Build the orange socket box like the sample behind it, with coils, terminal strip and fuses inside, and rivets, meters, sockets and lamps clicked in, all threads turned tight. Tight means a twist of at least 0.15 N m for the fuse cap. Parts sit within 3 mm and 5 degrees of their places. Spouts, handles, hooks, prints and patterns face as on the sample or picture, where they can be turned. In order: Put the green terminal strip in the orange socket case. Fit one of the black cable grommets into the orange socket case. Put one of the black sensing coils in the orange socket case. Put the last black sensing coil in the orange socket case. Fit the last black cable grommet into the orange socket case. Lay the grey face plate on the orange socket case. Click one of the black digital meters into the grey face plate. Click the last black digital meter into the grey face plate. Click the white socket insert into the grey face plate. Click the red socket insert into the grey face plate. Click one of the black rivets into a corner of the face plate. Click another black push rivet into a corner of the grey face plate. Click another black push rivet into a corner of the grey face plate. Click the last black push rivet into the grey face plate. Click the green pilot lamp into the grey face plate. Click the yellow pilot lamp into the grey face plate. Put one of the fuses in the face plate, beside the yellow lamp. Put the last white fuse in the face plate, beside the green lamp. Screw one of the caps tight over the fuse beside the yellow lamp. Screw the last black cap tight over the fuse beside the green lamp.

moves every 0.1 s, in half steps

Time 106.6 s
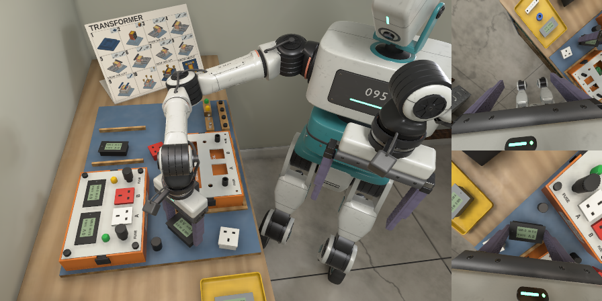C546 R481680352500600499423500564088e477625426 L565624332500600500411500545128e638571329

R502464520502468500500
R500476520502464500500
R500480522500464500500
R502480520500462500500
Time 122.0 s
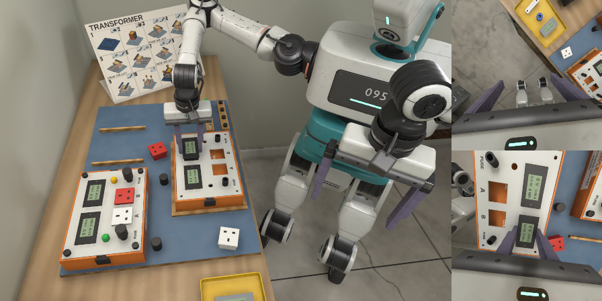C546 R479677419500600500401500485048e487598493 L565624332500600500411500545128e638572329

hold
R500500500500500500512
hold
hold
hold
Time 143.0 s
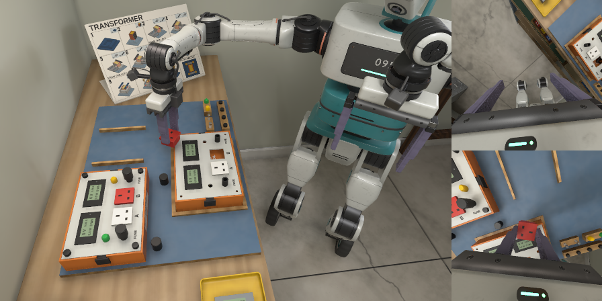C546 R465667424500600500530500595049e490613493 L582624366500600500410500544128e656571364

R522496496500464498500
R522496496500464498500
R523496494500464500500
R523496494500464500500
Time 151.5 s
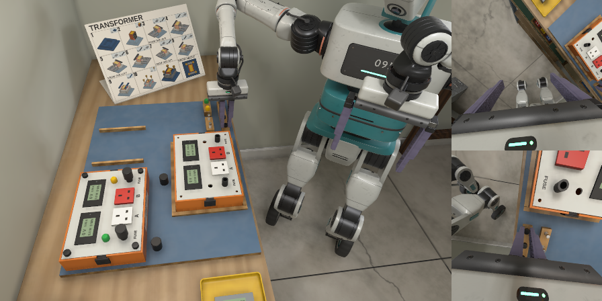C546 R507686460500600500401500484013e508599533 L582624366500600500410500544128e656572364

hold
R500476500
R500448498
R499428488
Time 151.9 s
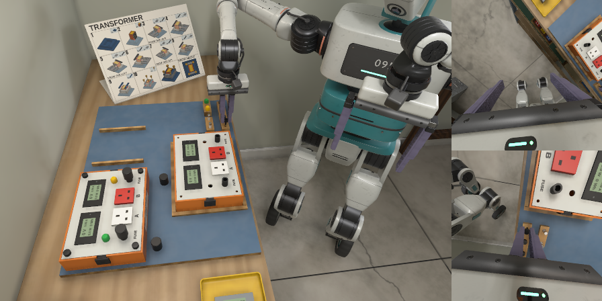C546 R507678460500600500401500484013e509599534 L583624366500600500410500544128e656572364

R498418474
R497424454
R499442436
R498482426
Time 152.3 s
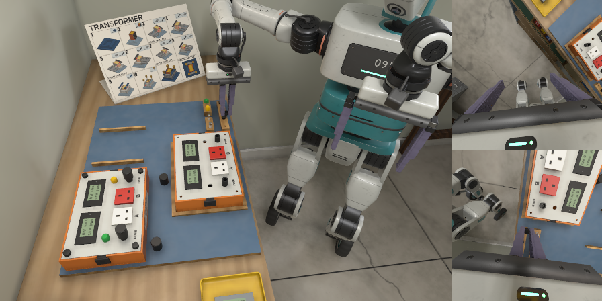C546 R507664448500600500401500484013e502603525 L583624366500600500410500544128e656572364

R497522428
R500540450
R500540476
R501524492
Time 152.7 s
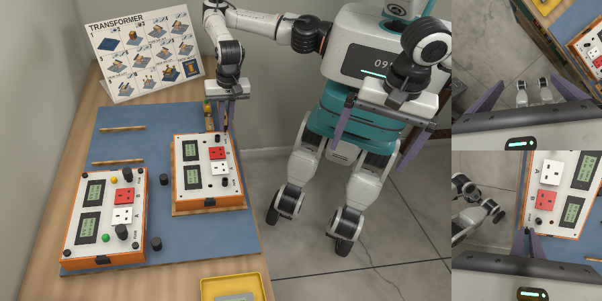C546 R507671439500600500401500484013e495609513 L582624366500600500410500544128e656572364

R500508498
hold
hold
R500504500
R500510500
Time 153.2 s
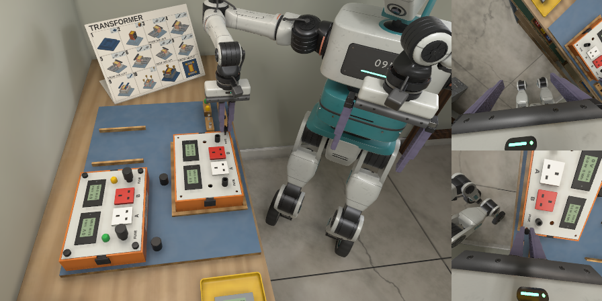C546 R507672439500600500401500484013e495609513 L582624366500600500410500544128e656572364

R500514500
R500514500
R500516500
R500520500
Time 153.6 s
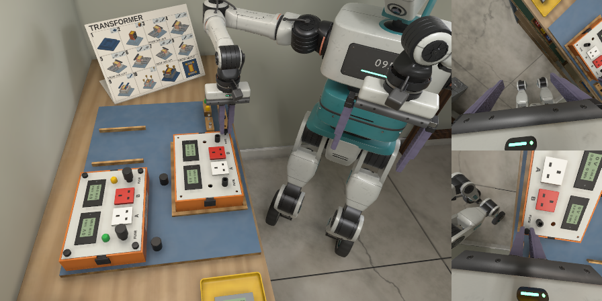C546 R507675439500600500401500484013e495609514 L583624367500600500410500544128e656572364

R498524500
R498522498
R498526498
R498530498
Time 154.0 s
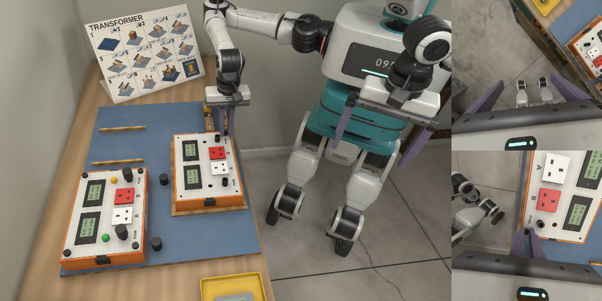C546 R507677439499600500401499484013e495609514 L583624367499600500410500544128e656572364

R498518498
R498504498
R498500498
hold
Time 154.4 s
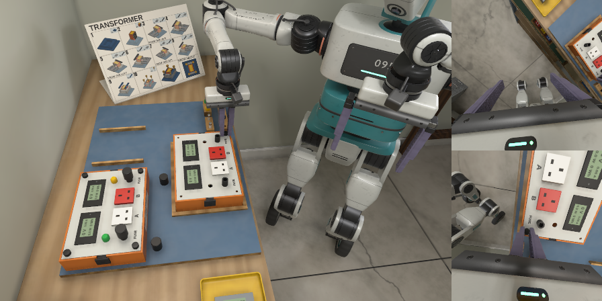C546 R507677439500600500401500484013e495609513 L582624366500600500410500544128e656572364

hold
R498500498500500500500
hold
R498500498500500500513
hold
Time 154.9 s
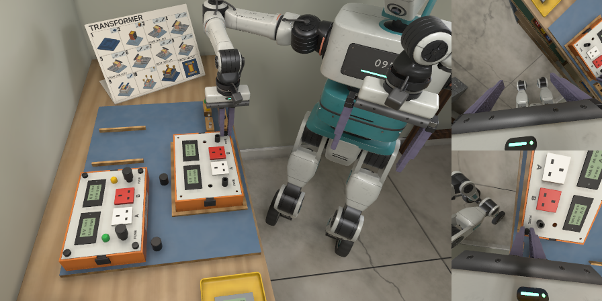C546 R507677439500600500401500484013e495609513 L583624367500600500410500544128e656572364

hold
hold
hold
hold
R500474500
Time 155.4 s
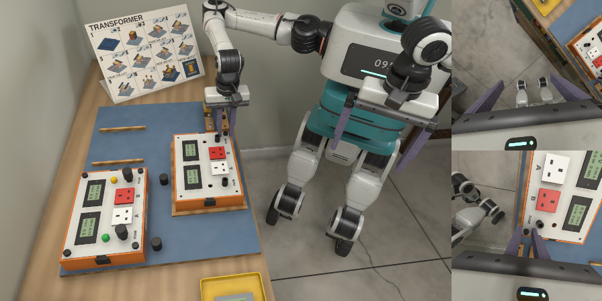C546 R507677439500600500401500484026e495609513 L582624366500600500410500544128e656572364

R500448502500500500512
R499436518
R499438540
R497464566
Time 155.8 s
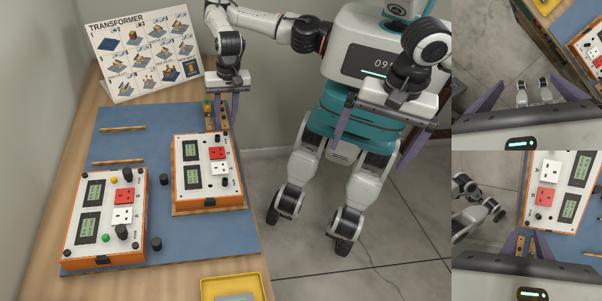C546 R506664443500600500401500484038e497606517 L582624366500600500410500544128e656572364

R496500582e554470586
R496530584
R496548576
R497554572
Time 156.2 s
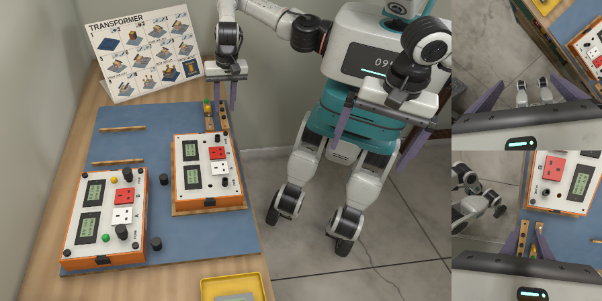C546 R505669461500600500401500484038e511599536 L582624367500600500410500544128e656571364

R497552562
R499548542
R499540520
R497522508
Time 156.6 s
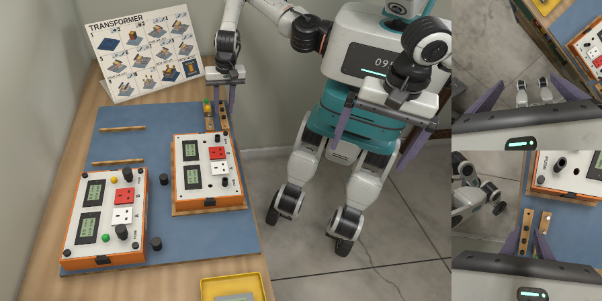C546 R505680471500600500401500484038e519595542 L583624366500600500410500544128e656571364

hold
R500500500
hold
R500502498
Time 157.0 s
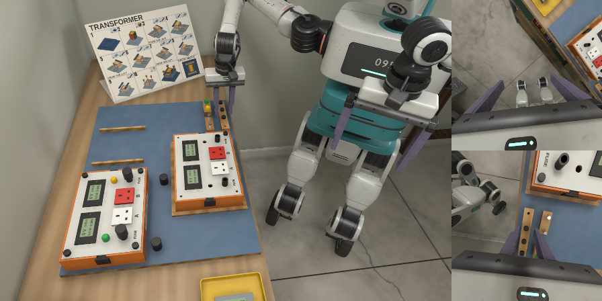C546 R505680471500600500401500484038e519595542 L582624366500600500410500544128e656571364

R502514500
R504526500e494506498
R502526500
R500518500
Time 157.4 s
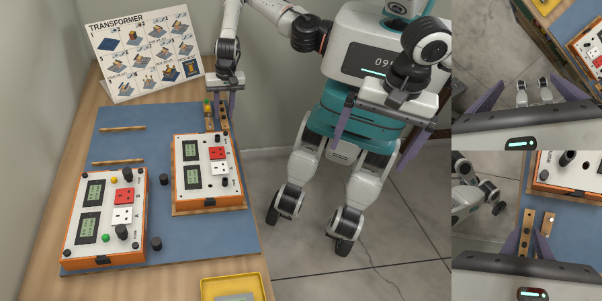C546 R505685471500600500401500484038e518596542 L582624367500600500410500544128e656571364

R500510502
hold
hold
R500500500500500500468
hold
